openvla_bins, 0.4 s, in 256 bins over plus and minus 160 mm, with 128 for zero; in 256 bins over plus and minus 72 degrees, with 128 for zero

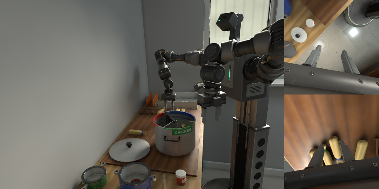R 218 110 1567, 9 95 30, -93 -3 36, 41. L 302 111 858, 9 95 31, 96 -16 23, 54. Base. Camera 709, -9 -95 -31

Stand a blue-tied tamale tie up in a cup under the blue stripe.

133 141 149 128 125 128 96 128 128 128 128 128 128 124 128 128 128
